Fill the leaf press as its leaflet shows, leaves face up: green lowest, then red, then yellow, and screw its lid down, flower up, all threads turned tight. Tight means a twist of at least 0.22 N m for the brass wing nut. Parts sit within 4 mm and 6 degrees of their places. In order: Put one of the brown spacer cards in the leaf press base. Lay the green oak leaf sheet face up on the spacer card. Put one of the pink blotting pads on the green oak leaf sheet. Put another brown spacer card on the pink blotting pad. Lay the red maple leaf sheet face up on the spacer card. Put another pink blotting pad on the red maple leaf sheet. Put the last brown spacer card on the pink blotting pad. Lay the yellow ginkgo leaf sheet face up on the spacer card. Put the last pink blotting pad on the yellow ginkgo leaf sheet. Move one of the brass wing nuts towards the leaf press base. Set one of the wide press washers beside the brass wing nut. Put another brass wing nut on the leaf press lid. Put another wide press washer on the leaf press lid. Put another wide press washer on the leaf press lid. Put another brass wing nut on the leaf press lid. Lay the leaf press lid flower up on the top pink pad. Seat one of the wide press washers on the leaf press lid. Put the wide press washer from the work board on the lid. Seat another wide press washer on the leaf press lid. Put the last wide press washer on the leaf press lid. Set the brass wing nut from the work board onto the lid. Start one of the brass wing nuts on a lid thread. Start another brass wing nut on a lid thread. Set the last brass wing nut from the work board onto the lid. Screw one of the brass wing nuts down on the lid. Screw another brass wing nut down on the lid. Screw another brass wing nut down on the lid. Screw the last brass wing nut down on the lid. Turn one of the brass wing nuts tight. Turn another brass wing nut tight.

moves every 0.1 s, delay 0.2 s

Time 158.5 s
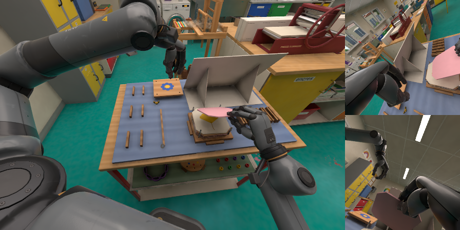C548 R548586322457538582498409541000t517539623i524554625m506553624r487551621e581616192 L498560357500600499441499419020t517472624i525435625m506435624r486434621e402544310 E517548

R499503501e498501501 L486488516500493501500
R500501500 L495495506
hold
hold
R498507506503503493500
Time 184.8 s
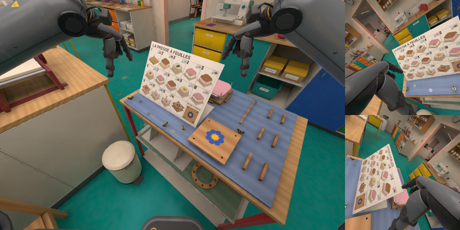C547 R550553356500600500484500599071t517487622i529605624m506544575r487540567e613551279 L450554357500600499481499402071t517513622i529394623m506456575r487460567e383541278 E501547

hold
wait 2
R492512498500493500500t500503501i500498501
R483525497500486500500t499508502i499492502
R479531497500483500500t500512501i499489501
R478532497500482500500t500511501i499488500
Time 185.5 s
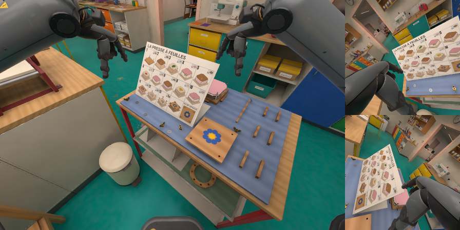C547 R547555356500600500478500598070t517488622i529605624m506544575r487540567e612552281 L448554356500600499482499402071t517513622i529394623m506456575r487460567e382541276 E500547

R478533496500481500500t500510497i499490496
R478534496500481500500t500510492i499489490
R479534496500482500500t500513485i499488485
R480534497500482500500t500511487i499490488
R481534497500482500500t500510492i499490494
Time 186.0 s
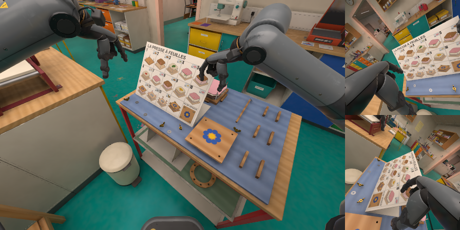C547 R535573354500600500447500585042t517506621i527585621m506544575r487540567e611561281 L448554356500600499482499402071t517513622i529394623m506456575r487460567e382541276 E500547

R482535497500482501500t500510497i499491498
R482536497500482501500t500503499i500497499r500500499
R482536497500481500500i500498500r500501500
R483535497501481500500t500501500i500499500r500501500
R483536497500482500500t500503500r500500501
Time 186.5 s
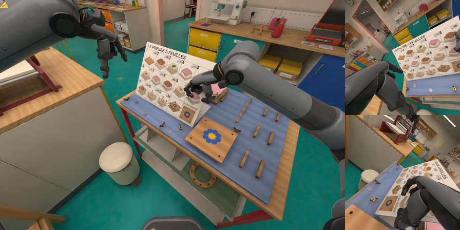C547 R524592353500600500421500562019t517521608i526570609m506544575r487540567e608571283 L448554356500600499482499402071t517513622i529394623m506456575r487460567e382541276 E500547

R483536497500482500500t500501499i500498499r500499500
R484535497500482500500t500504498i499494498m500500498r500500498
R485533497500483500500t500500499i500499500m500501500r500500499
R487528497501486500500t500503500i500497500m500500499r500500499
R492517498501491500500t500500501i500503501m500500501r500500501
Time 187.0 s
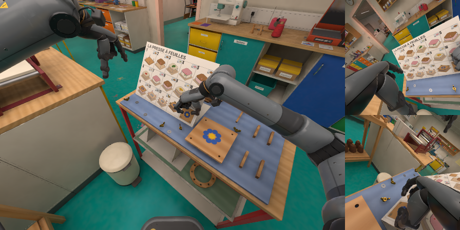C547 R515611351500600500405500530016t517523607i526567608m506544574r487540566e601579286 L448554356500600499482499402071t517513622i529394623m506456575r487460567e382541276 E500547

R497508499500496500500
R499502500r500500501
hold
hold
hold
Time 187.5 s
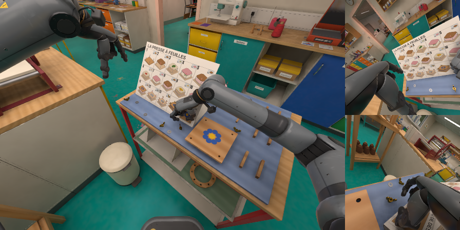C547 R511620350500600500401500516015t517524607i526568609m506544575r487540567e598583287 L448554356500600499482499402071t517513622i529394623m506456575r487460567e382541276 E500547

R498504494505495501500
R496509488510490502500
R496511486512489502500
R496512488511489502500
R497513492507493501500
R498512497
